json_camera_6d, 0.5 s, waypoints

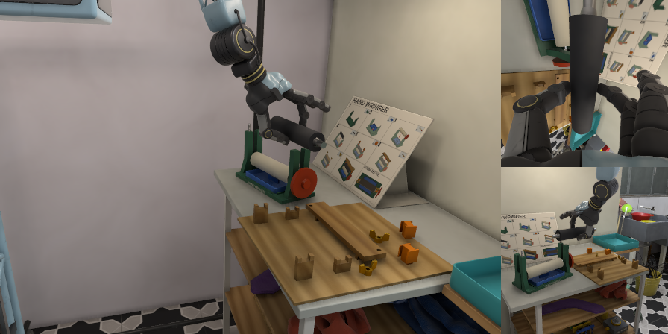R 114 -102 1026, 55 65 51, 71 -69 11, 42, tips 0 -35 175, 30 99 175, 0 31 177, -30 99 175. Camera 471, 3 -94 -33
{"arm": {"position": [0.114, -0.102, 1.026], "rotation": [-0.429, -0.305, 0.851, 0.713, -0.692, 0.112], "gripper": 0.042, "thumb": [0.000, -0.035, 0.175], "index": [0.030, 0.099, 0.175], "middle": [0.000, 0.031, 0.177], "ring": [-0.030, 0.099, 0.175]}}

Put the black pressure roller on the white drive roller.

{"arm": {"position": [0.081, -0.148, 1.173], "rotation": [-0.529, -0.292, 0.797, 0.757, -0.587, 0.287], "gripper": 0.028, "thumb": [0.000, -0.002, 0.163], "index": [0.030, 0.099, 0.175], "middle": [0.000, -0.016, 0.155], "ring": [-0.030, 0.099, 0.175]}}
